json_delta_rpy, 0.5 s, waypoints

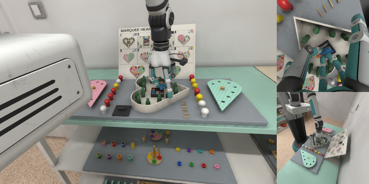R 588 -46 876, 0 0 -100, -31 95 0, 14, tips 0 -14 146, 104 -34 137, 9 12 146, -9 12 146, -103 -34 137. Base. Camera 58 -228 1179, 75 42 -52, 45 -89 -8

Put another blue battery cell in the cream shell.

{"arm": {"position": {"x": 1.6, "y": -0.2, "z": -25.6}, "rotation": {"roll": 0.0, "pitch": 0.0, "yaw": -0.5}, "grip": 0.07, "thumb": {"thumb_x": 0.0, "thumb_y": 2.7, "thumb_z": -0.4}, "index": {"index_x": 0.6, "index_y": -0.2, "index_z": -0.7}, "middle": {"middle_x": 0.5, "middle_y": -1.2, "middle_z": -0.4}, "ring": {"ring_x": 1.0, "ring_y": -2.8, "ring_z": -1.1}, "little": {"little_x": 0.1, "little_y": 0.2, "little_z": 0.1}}, "base": {"forward": 0.0, "left": 0.1, "turn_left": 0.0}}
